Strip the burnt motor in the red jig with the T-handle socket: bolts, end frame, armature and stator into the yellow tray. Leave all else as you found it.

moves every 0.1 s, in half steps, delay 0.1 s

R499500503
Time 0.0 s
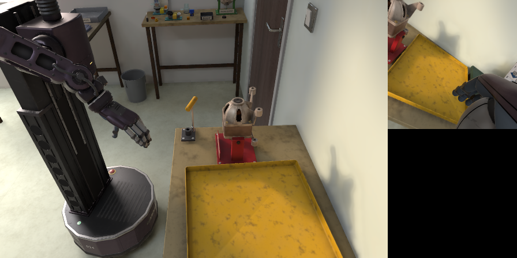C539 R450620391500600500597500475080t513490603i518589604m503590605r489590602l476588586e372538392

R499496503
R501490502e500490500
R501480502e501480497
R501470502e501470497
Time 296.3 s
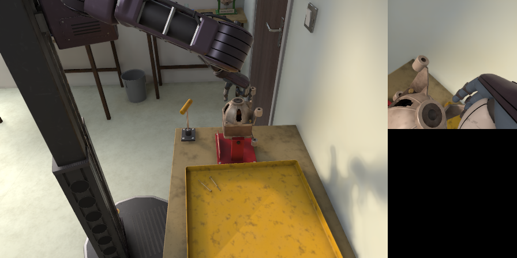C539 R530629450500600500600500499046t512499604i513580605m506536563r492534556l482533550e513557388

R501530516e508496533
R499530506500500500500e504500522
R498524502
R496516501
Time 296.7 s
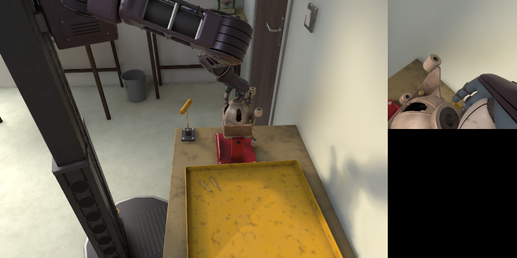C539 R531635452500600500600500499046t512499604i513580605m506536563r492534556l482533550e514557394

R496508501
R498504500
hold
hold
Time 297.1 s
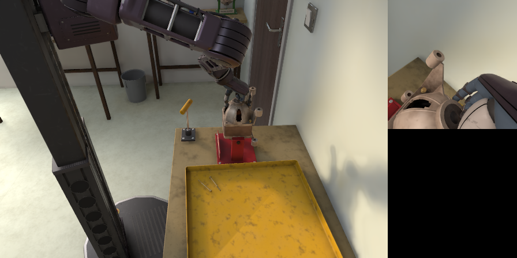C539 R531637452500600500600500499046t512499604i513580605m506536563r492534556l482533550e513558394

hold
hold
hold
R496498501
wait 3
Rt500513500i500488500
hold
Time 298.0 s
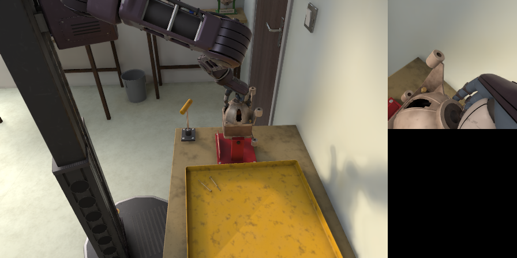C539 R531637452500600501600500499046t512500604i513579605m506536563r492534556l482533550e513558394

Ri500490500
Rt501507500i501493500m500500499r500500499l500500499
Rt502521498i502480498m500500497r500500497l501500498
Rt503534493i503467493
R496498503t503535492i503467492m500500497l501500498
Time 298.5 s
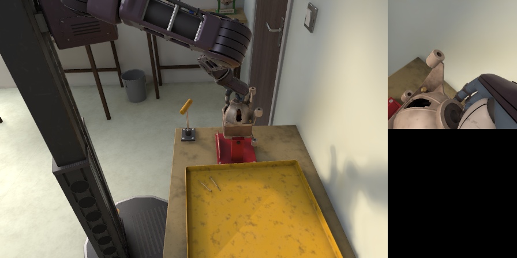C539 R531637452500600500600500499033t513508605i513571605m506536561r492534554l482533549e513558394

Rt503538490i504464490m500500497r500500498l501500498
Rr500500498
Rt503535491i501467491m500500497r500500498l500500498
Rt502532492i497469492r500500498l500500498
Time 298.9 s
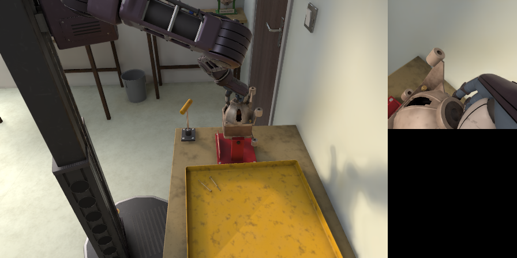C539 R530637451499600500600501498030t513510604i519569606m506536558r492534552l483533547e513558394

Rt502530493i498471493m500500497r499500498
R498492502t503527495i501474495r499500498l500501498
R498488500t505525496i503477496m500500498r500501498
R498482500t505523496i502479497m500501498
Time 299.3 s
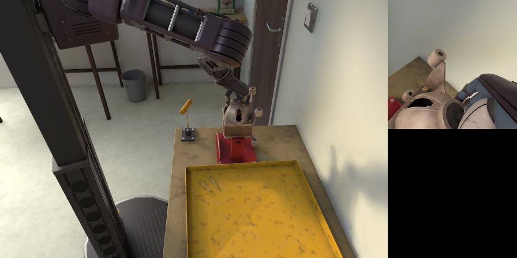C539 R530637452499600500600501499032t511509604i512570605m506536554r492534549l482533544e513558394

R498474500t504522497i502480497r500501499l500501499
R496460503t503524496i501478496m500501499e510472496
R494446501t502529494i502473494r499501499e514458500
R496442501t501529494i502474495l500501499e517446505
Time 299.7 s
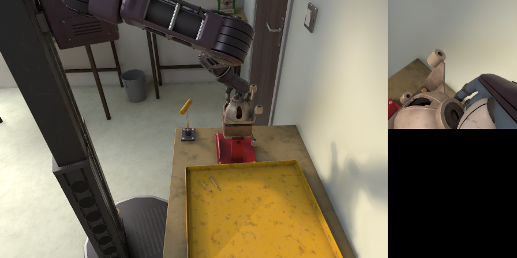C539 R531632452500600501600500499032t514508604i513570605m506538553r492535548l482534543e515553393

R498436500t500527495i502475496r500501499e517438505
R498434502t500526495i501477496e515436504
R498438500t501524496e511440502
R496446501i501478496e507448505
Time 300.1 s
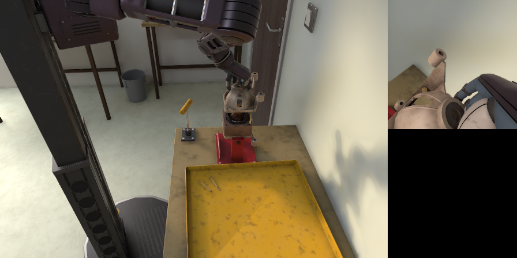C539 R531620452500600501600500499032t512509604i513570605m506538552r492536547l482535542e518540394

R496462501t502523496e505460503
R496476503i502479497e503472506
Rt502522497
hold
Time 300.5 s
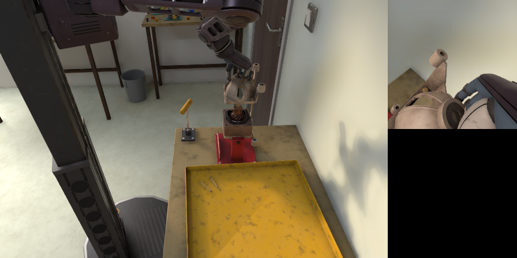C539 R531613452500600501600500499032t512509604i513570605m506538552r492536547l482535542e519534395

hold
hold
Rt502524496i502478497
hold
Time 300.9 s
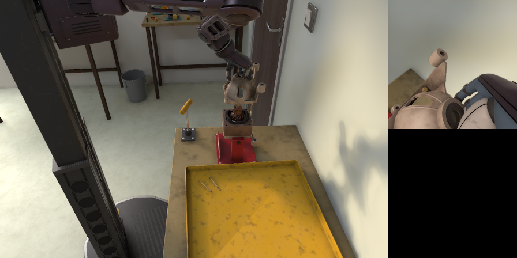C539 R531613452499600500600501499033t513509604i513570605m506538552r492536547l482535542e519534395

Rt502526496i502476496
Rt502526495
Ri501475495
Rt502526495
